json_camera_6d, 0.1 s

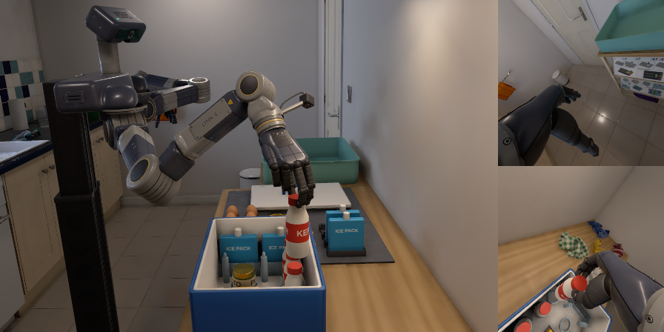R 96 62 875, 13 95 30, 35 23 -91, 25, tips 15 26 124, 24 65 125, 6 68 125, -10 43 56, -22 42 51. L -389 -199 2058, 4 96 26, -58 24 -78, 96, tips 15 12 123, 21 -106 124, 4 -106 125, -13 -107 122, -28 -104 102. Base. Camera 612, -4 -96 -27
{"right": {"position": [0.096, 0.062, 0.875], "rotation": [0.925, -0.227, 0.304, 0.355, 0.235, -0.905], "gripper": 0.025, "thumb": [0.015, 0.026, 0.124], "index": [0.024, 0.065, 0.125], "middle": [0.006, 0.068, 0.125], "ring": [-0.010, 0.043, 0.056], "little": [-0.022, 0.042, 0.051]}, "left": {"position": [-0.389, -0.199, 2.058], "rotation": [0.810, 0.119, -0.574, -0.585, 0.239, -0.775], "gripper": 0.096, "thumb": [0.015, 0.012, 0.123], "index": [0.021, -0.106, 0.124], "middle": [0.004, -0.106, 0.125], "ring": [-0.013, -0.107, 0.122], "little": [-0.028, -0.104, 0.102]}, "base": [0.000, 0.000, 0.000]}

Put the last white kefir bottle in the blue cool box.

{"right": {"position": [0.095, 0.116, 0.877], "rotation": [0.947, -0.214, 0.241, 0.290, 0.237, -0.927], "gripper": 0.011, "thumb": [0.017, 0.053, 0.115], "index": [0.022, 0.053, 0.121], "middle": [0.006, 0.054, 0.120], "ring": [-0.010, 0.043, 0.056], "little": [-0.021, 0.042, 0.051]}, "left": {"position": [-0.388, -0.199, 2.058], "rotation": [0.810, 0.119, -0.574, -0.584, 0.239, -0.776], "gripper": 0.096, "thumb": [0.015, 0.012, 0.123], "index": [0.021, -0.106, 0.124], "middle": [0.004, -0.106, 0.125], "ring": [-0.013, -0.107, 0.122], "little": [-0.028, -0.104, 0.102]}, "base": [0.000, 0.000, 0.000]}
